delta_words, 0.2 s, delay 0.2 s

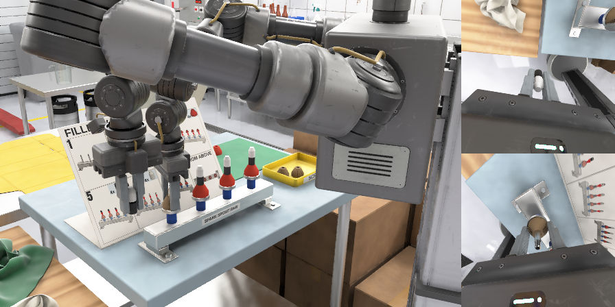R -137 502 986, 0 100 0, -46 0 89, 37. L -180 402 776, 0 100 0, 81 0 59, 17. Base. Camera 615, 0 36 93, 100 0 0

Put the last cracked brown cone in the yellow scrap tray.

R up 15 close 12 L right 0 close 9
